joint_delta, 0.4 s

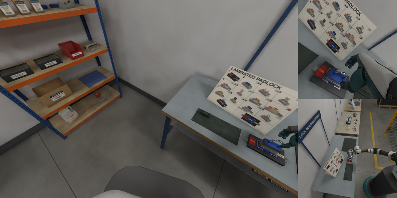R joints 12 52 81 40 -59 18, 480 -592 121, 3 0 -100, 92 -38 3, 50, tips 15 15 124, 23 79 125, 6 80 125, -10 41 61, -22 40 55. Torso joints 441. Base. Camera 69 15 691, 66 19 -73, 26 -96 0

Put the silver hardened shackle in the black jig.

R485573485584517482502t500499500i500501500m500501500r500500503l501498504 B500500500
